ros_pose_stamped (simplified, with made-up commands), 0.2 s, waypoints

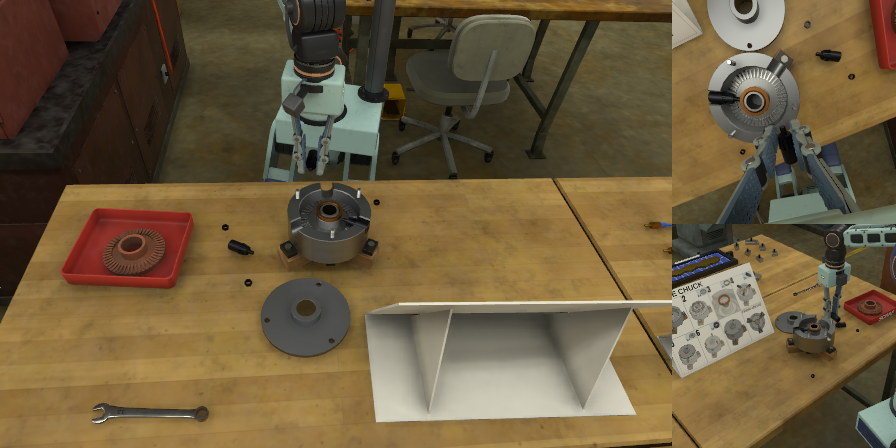R 431 55 1048, 0 -1 -100, 8 -100 1, 21. Base. Camera 1079 175 1583, -68 -7 -73, -16 99 6
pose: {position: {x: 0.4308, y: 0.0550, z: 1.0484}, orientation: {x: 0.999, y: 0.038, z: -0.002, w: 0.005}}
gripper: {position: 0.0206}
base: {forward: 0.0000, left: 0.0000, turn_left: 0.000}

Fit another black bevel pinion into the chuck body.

pose: {position: {x: 0.4330, y: 0.0904, z: 1.0054}, orientation: {x: 0.993, y: 0.117, z: -0.001, w: -0.001}}
gripper: {position: 0.0005}
